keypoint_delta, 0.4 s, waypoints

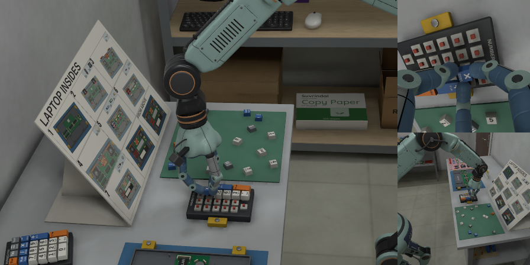R -57 913 1057, 12 97 -19, -55 22 81, 16, tips 0 -16 147, 14 8 147, -14 8 146. Base. Camera 960, -5 59 81, 100 8 0

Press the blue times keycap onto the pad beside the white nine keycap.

R500502500492504512508497488t500502499i497498499m502498499 B500500500
